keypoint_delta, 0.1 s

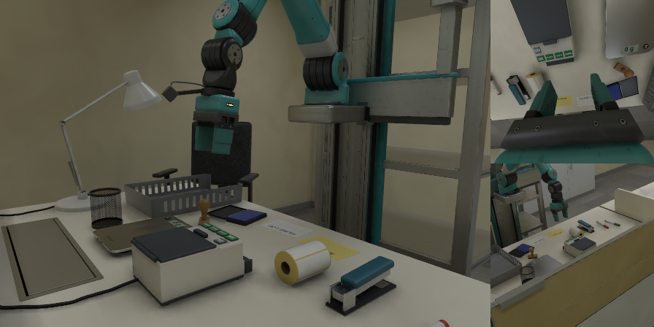R -69 83 739, -12 99 -9, -60 0 80, 58. Camera 327, 0 16 99, 100 0 0

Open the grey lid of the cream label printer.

R504544465493498493492498492
